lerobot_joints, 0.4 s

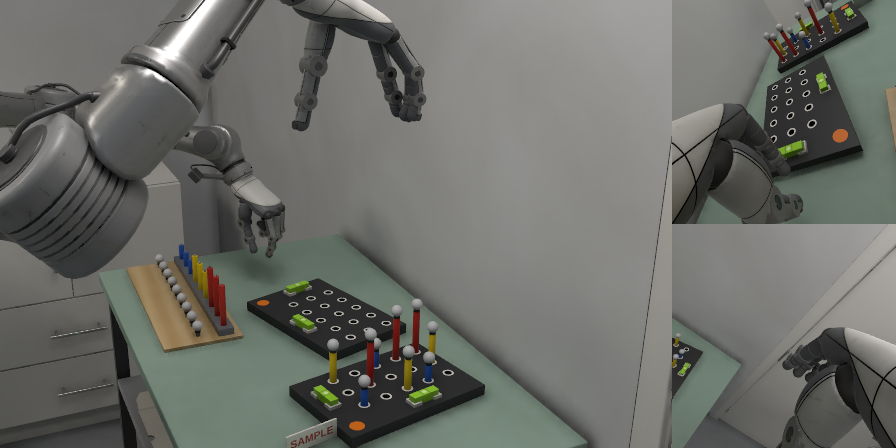R joints 65 91 -20 93 -91 96 -159, 537 -426 565, 0 0 -100, 100 0 0, 104, tips 9 -10 133, 25 112 135, 7 113 135, -11 113 131. L joints 46 63 -54 91 92 -48 -29, 679 330 96, 1 0 -100, -56 83 0, 11, tips 15 -31 134, 16 -70 136, 7 -46 78, -11 -43 71. Torso joints 830. Base. Camera 148 -1282 792, 37 86 -36, 92 -40 0
{"right_j1.pos": 64.7, "right_j2.pos": 90.8, "right_j3.pos": -19.6, "right_j4.pos": 93.1, "right_j5.pos": -90.7, "right_j6.pos": 96.0, "right_j7.pos": -159.2, "right_grip.pos": 100, "right_thumb_x.pos": 8.8, "right_thumb_y.pos": -10.0, "right_thumb_z.pos": 133.1, "right_index_x.pos": 24.9, "right_index_y.pos": 112.2, "right_index_z.pos": 134.9, "right_middle_x.pos": 6.5, "right_middle_y.pos": 112.7, "right_middle_z.pos": 135.3, "right_ring_x.pos": -11.4, "right_ring_y.pos": 113.1, "right_ring_z.pos": 131.3, "left_j1.pos": 46.4, "left_j2.pos": 62.5, "left_j3.pos": -53.9, "left_j4.pos": 90.7, "left_j5.pos": 91.8, "left_j6.pos": -47.9, "left_j7.pos": -29.2, "left_grip.pos": 11, "left_thumb_x.pos": 15.3, "left_thumb_y.pos": -30.9, "left_thumb_z.pos": 134.3, "left_index_x.pos": 16.2, "left_index_y.pos": -70.4, "left_index_z.pos": 135.7, "left_middle_x.pos": 7.0, "left_middle_y.pos": -46.3, "left_middle_z.pos": 77.7, "left_ring_x.pos": -10.7, "left_ring_y.pos": -43.4, "left_ring_z.pos": 71.3, "t1.pos": 830.2, "forward.pos": 0.0, "left.pos": 0.0, "turn_left.pos": 0.0}

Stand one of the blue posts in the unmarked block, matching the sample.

{"right_j1.pos": 64.9, "right_j2.pos": 90.6, "right_j3.pos": -19.7, "right_j4.pos": 93.1, "right_j5.pos": -90.9, "right_j6.pos": 96.0, "right_j7.pos": -159.2, "right_grip.pos": 100, "right_thumb_x.pos": 8.8, "right_thumb_y.pos": -9.9, "right_thumb_z.pos": 133.1, "right_index_x.pos": 24.9, "right_index_y.pos": 112.2, "right_index_z.pos": 134.9, "right_middle_x.pos": 6.5, "right_middle_y.pos": 112.7, "right_middle_z.pos": 135.4, "right_ring_x.pos": -11.4, "right_ring_y.pos": 113.1, "right_ring_z.pos": 131.4, "left_j1.pos": 37.3, "left_j2.pos": 76.7, "left_j3.pos": -53.4, "left_j4.pos": 102.7, "left_j5.pos": 82.6, "left_j6.pos": -37.7, "left_j7.pos": -7.5, "left_grip.pos": 11, "left_thumb_x.pos": 14.9, "left_thumb_y.pos": -30.4, "left_thumb_z.pos": 134.3, "left_index_x.pos": 16.1, "left_index_y.pos": -70.6, "left_index_z.pos": 135.7, "left_middle_x.pos": 7.1, "left_middle_y.pos": -47.3, "left_middle_z.pos": 79.9, "left_ring_x.pos": -10.7, "left_ring_y.pos": -43.3, "left_ring_z.pos": 71.1, "t1.pos": 830.1, "forward.pos": 0.0, "left.pos": 0.0, "turn_left.pos": 0.0}
